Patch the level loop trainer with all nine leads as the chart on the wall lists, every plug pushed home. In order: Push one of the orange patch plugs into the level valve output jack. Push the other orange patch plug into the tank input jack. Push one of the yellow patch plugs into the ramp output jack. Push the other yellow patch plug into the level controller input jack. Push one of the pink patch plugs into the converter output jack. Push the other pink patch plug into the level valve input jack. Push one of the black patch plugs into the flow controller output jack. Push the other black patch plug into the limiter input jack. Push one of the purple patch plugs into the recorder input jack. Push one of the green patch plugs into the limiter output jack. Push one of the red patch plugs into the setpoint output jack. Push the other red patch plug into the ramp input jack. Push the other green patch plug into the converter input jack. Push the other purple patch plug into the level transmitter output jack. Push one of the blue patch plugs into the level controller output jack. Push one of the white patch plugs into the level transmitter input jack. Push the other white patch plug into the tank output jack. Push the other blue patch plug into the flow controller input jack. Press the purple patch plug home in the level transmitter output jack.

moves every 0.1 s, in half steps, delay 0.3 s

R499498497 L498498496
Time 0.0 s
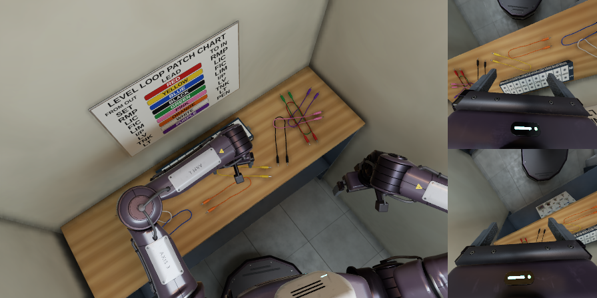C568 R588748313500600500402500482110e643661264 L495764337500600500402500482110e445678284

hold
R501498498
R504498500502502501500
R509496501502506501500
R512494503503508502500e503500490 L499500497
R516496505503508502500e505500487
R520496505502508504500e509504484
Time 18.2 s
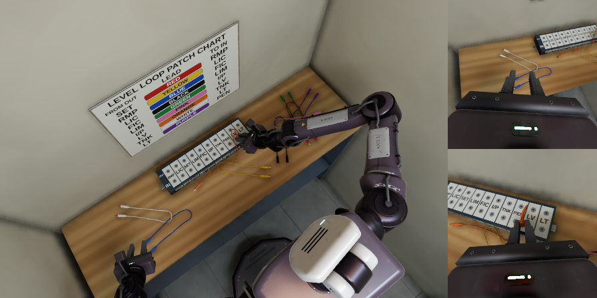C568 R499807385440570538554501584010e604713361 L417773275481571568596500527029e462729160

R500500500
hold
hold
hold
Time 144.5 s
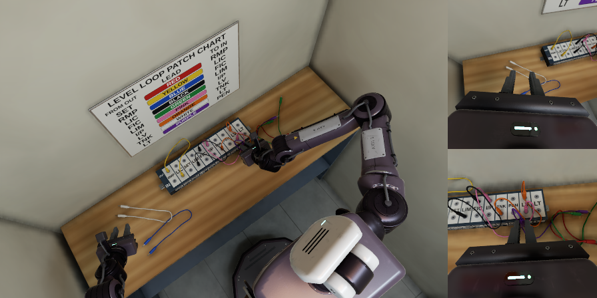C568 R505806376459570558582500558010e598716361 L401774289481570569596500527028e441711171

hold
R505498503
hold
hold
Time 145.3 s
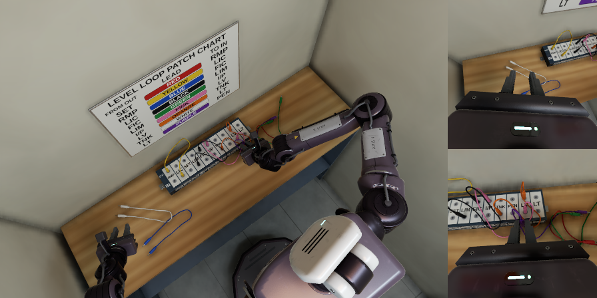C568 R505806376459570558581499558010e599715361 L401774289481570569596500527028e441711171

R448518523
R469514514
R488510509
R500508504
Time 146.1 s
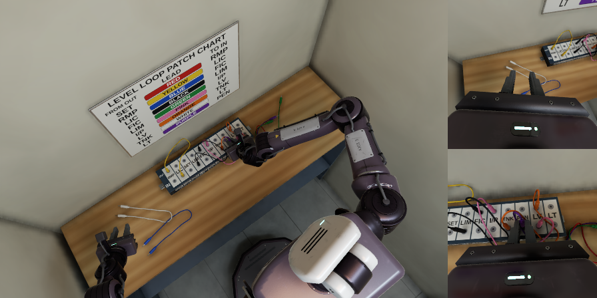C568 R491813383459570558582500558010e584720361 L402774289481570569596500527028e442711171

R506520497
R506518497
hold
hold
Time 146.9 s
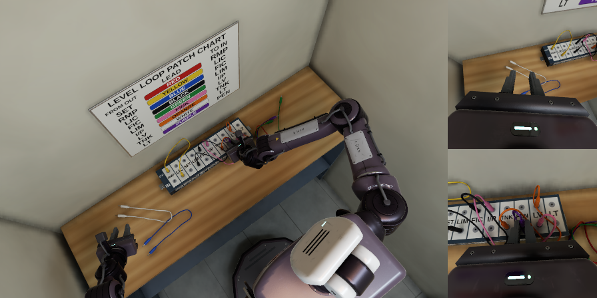C568 R491816383458569559582500558010e583722361 L402774289481570569596500527028e441711172

hold
R508524493
R507524495
R505522499
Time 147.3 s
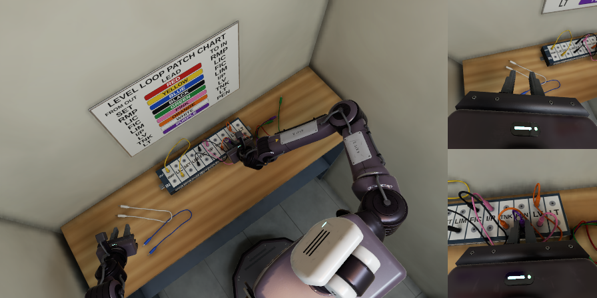C568 R491817383458568560582501557010e583722361 L402774289481570569596500527028e441711172

R505516499
R504508498
R504506498
hold
hold
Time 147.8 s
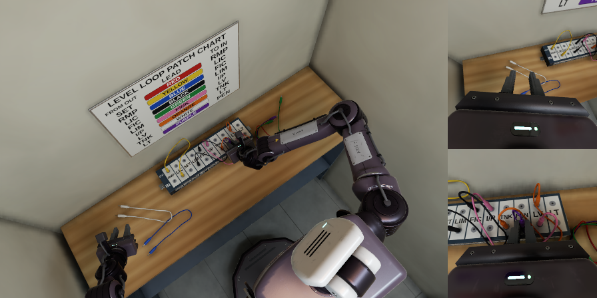C568 R491817383458568559582500558010e583722361 L402774288481570569596500527028e441711172

hold
R504502498498500499500
R503498499500500500511
hold
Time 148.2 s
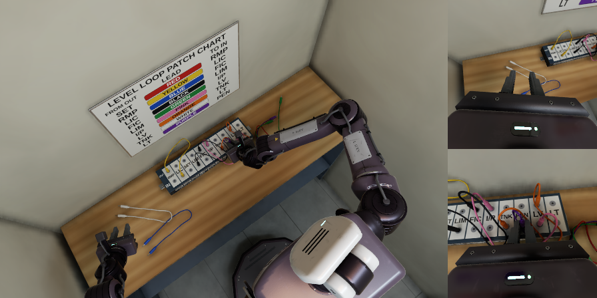C568 R491817383458569559582500558010e583722361 L401774289481570569596500527028e441711172

hold
hold
R504496498
R509486492
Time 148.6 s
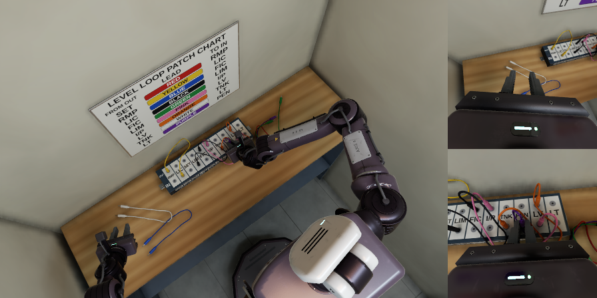C568 R491817383458569559582500558015e583722361 L401774289481570569596500527028e441711172

R514472483
R525448468499502502500
R538426458495508504508e544478504
R551420460486528517500e557492501
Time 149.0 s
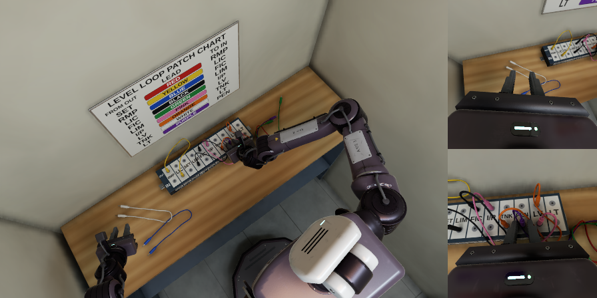C568 R491816383458569559582500558021e584722361 L401774289481570569596500527028e441711171

R559428470477550528500
R568448491473562535500
R574468512473566540500
R577480523473570542500
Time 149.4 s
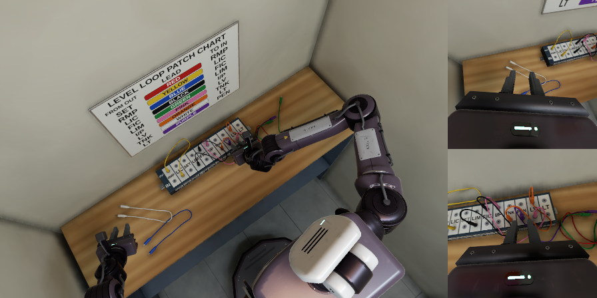C568 R497804376459570559584504553021e594718361 L401774289481570569596500527028e442711171

R575486530474570541500e549510487
R568490539476568542500
R556492551480568542500
R544500560480570542500
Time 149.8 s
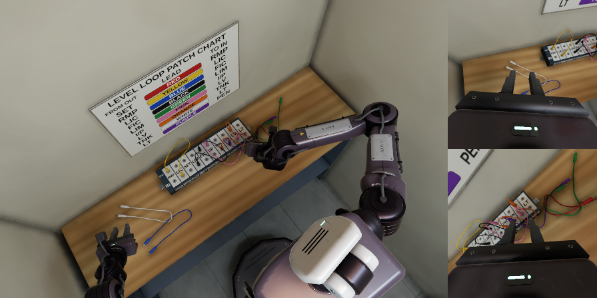C568 R511794375467571562593536507029e608724358 L401774289481570569596500527028e441711172

R534504568482570543500
R528504572487570543500
R525504572488570544500
R523504571490570545500
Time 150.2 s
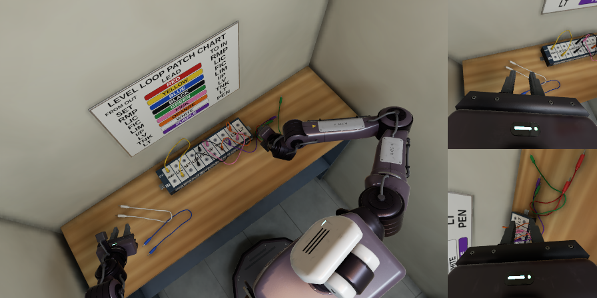C568 R526792386479573565561562450029e616725355 L402774289481570569596500527028e441711172

R523506571492570546500e486512501
R523506571495568545500e486512501
R522504573497568545500e481516501
R523508571497570545500
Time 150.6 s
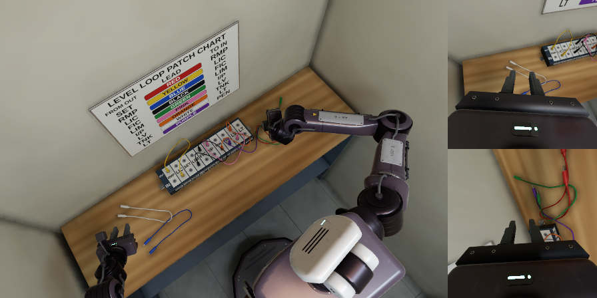C568 R531793400488574566512567427029e616728354 L401774289481570569596500527028e441711172

R524510570499570546500
R527520564504570546500
R530532556505568547500
R529542549508568546500
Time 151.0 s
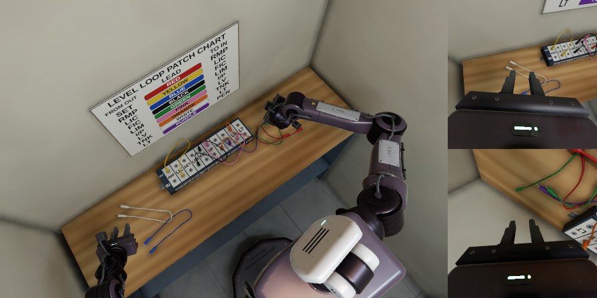C568 R536795418499574567444556438029e612731354 L402774289481570569596500527028e441711171

R531550546509568544500
R530556540510564543500e472528493
R529554538512558539500e471522495
R521540528509538528500
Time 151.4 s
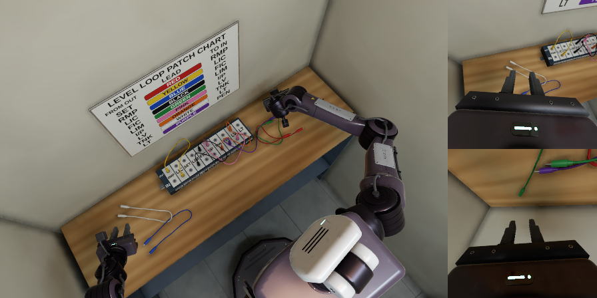C568 R542802432510573567406530481029e608738352 L402774289481570569596500527028e441711171

R513526517505520515500
R508510509
R503504502501502503500
hold
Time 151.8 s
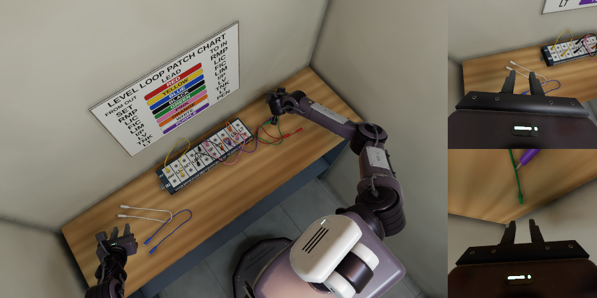C568 R548813440518572567403503523029e604743351 L401774289481570569596500527028e441711171

hold
hold
hold
hold
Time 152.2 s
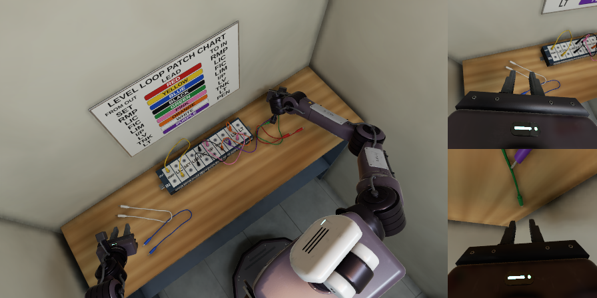C568 R549815441518572567404500527029e603744351 L402774289481570569596500527028e441711171

hold
hold
R500498496
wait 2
R503500499
hold
R501502498500498500493
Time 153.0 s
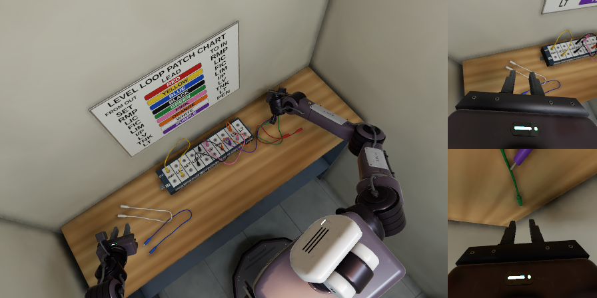C568 R549815441518572567404500527029e603744350 L402774289481570569596500527028e441711171

R502518497501492498500
R506536494501488498500
R506550494500490500500
R504556498500494500500
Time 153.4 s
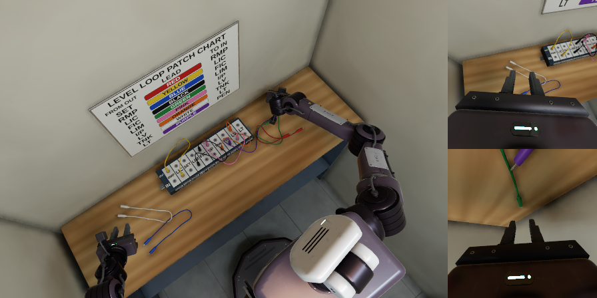C568 R549816441518572567403500526029e603744350 L402774289481570569596500527028e441711171

R501546498500496500500
R501526498
R502510497
R504504498500500500479
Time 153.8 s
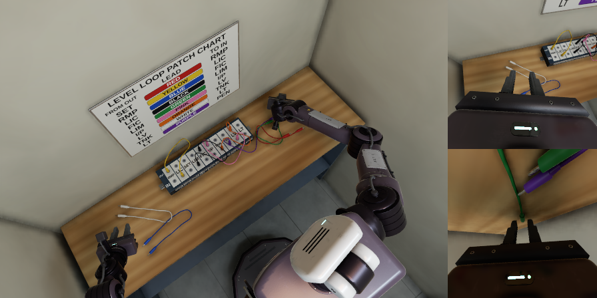C568 R549827440514572568402501519022e602746350 L402774289481570569596500527028e441711171

hold
hold
hold
hold
